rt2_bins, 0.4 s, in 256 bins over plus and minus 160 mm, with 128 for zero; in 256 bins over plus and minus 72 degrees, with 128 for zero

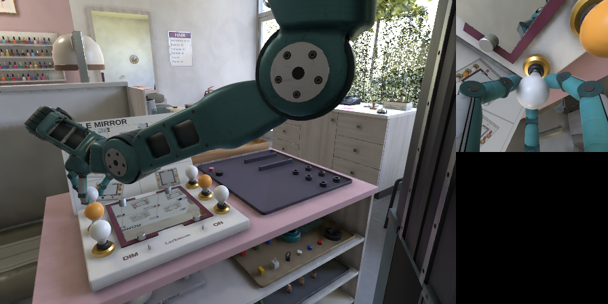R 665 -159 93, 23 -12 -97, 49 87 1, 37, tips 0 -25 152, 24 14 152, -24 14 152. Base. Camera 64 347 427, 32 -90 -30, -95 -33 -2

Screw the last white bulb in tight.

0 128 128 128 128 128 112 217 128 128 128 128 128 128 128 128 128 128 128 128
